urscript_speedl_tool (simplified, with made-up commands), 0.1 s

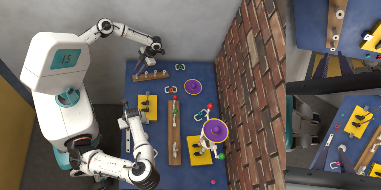R -43 1258 437, -4 99 15, 95 0 30, 34. L -20 1387 847, -41 89 -19, 41 0 -91, 30. Base. Camera 1474, 1 90 44, 100 -1 0

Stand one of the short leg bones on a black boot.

right: speedl(in_tool([0.000, 0.000, 0.000, 0.00, 0.00, 0.00]), a=5)
right: rq_move(187)
left: speedl(in_tool([0.047, 0.004, 0.088, 0.14, -0.03, 0.02]), a=5)
left: rq_move(195)
set_base([0.000, 0.000, 0.00])
